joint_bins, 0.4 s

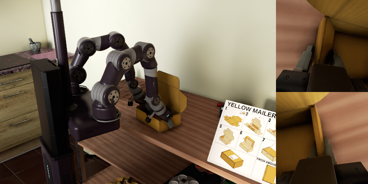R joints -14 35 38 102 13 -26 -3, 478 -110 24, 52 2 -85, 5 -100 1, 13. L joints -12 28 44 98 0 -15 17, 467 103 35, 42 -9 -90, 6 -99 13, 50. Torso joints 763. Base. Camera -475 -1386 845, 47 80 -36, 85 -52 -3

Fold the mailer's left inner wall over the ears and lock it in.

128 128 128 128 128 128 128 10 116 129 134 136 186 90 76 135 128 128 128 128
